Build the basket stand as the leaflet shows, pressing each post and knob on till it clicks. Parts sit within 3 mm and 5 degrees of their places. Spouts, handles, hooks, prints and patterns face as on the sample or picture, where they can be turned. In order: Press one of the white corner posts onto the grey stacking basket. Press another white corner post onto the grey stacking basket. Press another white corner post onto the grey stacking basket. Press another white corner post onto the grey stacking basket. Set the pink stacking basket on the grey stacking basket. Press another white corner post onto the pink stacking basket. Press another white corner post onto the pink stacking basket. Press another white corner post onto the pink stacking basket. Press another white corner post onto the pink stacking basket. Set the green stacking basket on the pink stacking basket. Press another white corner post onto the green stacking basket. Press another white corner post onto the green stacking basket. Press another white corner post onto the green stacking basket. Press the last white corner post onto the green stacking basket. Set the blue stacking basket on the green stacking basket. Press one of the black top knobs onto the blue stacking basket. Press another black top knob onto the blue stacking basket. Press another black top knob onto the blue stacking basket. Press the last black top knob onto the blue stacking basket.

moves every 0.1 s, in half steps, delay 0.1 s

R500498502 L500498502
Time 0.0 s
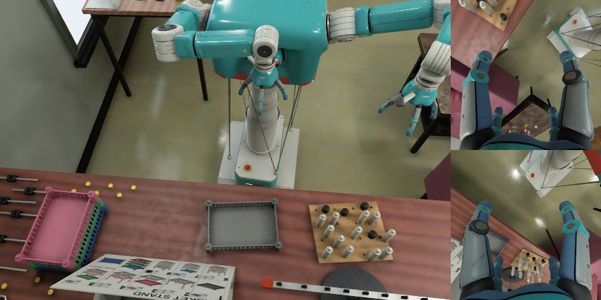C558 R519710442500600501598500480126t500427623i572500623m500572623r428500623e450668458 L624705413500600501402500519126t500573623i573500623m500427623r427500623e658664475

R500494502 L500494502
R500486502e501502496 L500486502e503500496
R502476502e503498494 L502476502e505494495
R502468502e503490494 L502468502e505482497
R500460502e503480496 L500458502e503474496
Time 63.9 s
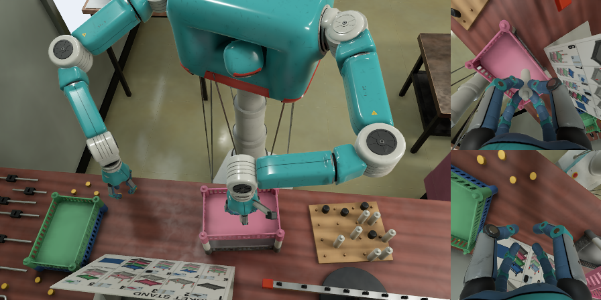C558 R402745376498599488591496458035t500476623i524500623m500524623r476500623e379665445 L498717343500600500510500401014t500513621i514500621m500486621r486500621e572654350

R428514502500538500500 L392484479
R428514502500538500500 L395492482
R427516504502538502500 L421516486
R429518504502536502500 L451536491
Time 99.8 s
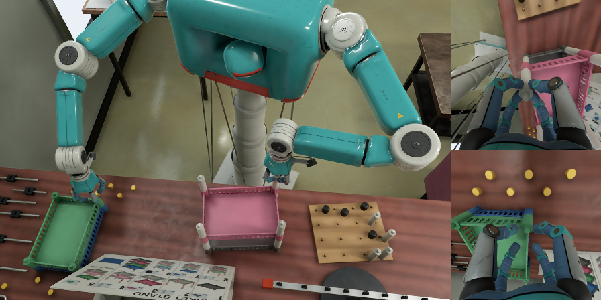C558 R374756377493599491561498421035t500476623i524500623m500524623r476500623e381671446 L527730376500600500555500417015t500515620i514500621m500486621r486500620e595662356

Lt500502500i501500500m500498500r498500500
hold
hold
hold
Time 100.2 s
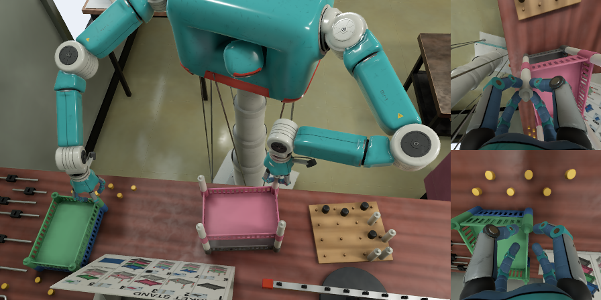C558 R374756377493599491561498421035t500476623i524500623m500524623r476500623e381671446 L527730376500600500555500416020t500517621i516500621m500484621r483500621e595663356

hold
R500504500 L500478502
R500512500500502502500 L502454500i499500499r501500500
R502524502 L512432494
R502534502500500500500 L525428487500496500500i502500500m500499500r499500500
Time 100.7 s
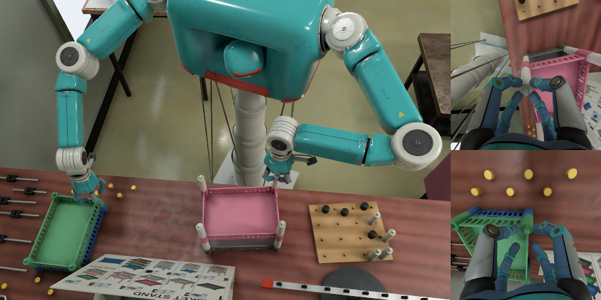C558 R373757377492599491560498420035t500476623i524500623m500524623r476500623e382672446 L527726376500600500555500416020t500517621i516500621m500484621r483500621e595660356

R502538502 L550456470500494500500t500502501i504500501m500496501r497500501
R502536502 L572494455500492500500t500504502i505500502m500495502r495500502e578458534
R502526502 L583524449500490500500t500504502i505500502
R502516502 L581536451500490500500m500497501r497500501
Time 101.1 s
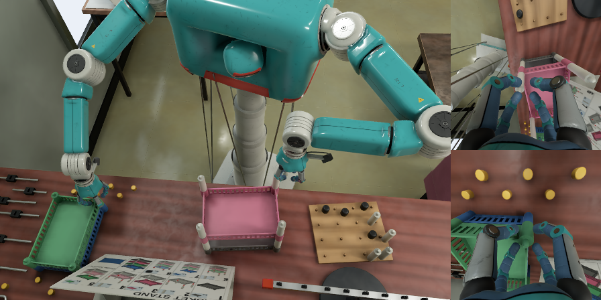C558 R373765377492599492560498420035t500476623i524500623m500524623r476500623e385677444 L536718370500600500558500419025t500519622i519500621m500481622r481500621e607650360

R500508502 L579542450500490500500t500502501r498500501
L579544450498490500500
L581544451498490500500
L581542451500490500500
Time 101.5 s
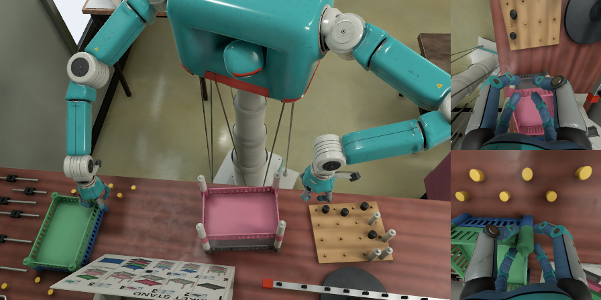C558 R374768377492599491560498420035t500476623i524500623m500524623r476500623e387679444 L554727359500600500564500423030t500522623i522500623m500478623r478500623e621647369

L581542451500490500500
L579542450500490500500
L579542452500490500500e513498513
L579542452500488498500e508500508
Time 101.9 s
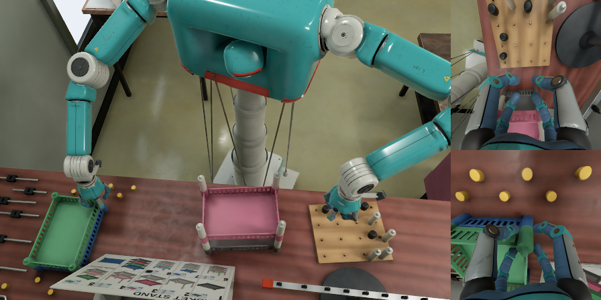C558 R374768377492599491560498420035t500476623i524500623m500524623r476500623e387679444 L569735349500600500569500428031t500522623i522500623m500478623r478500623e627646375

L579542450498488500500
L579544450498490500500
L579544450500490500500
L574546455500490500500
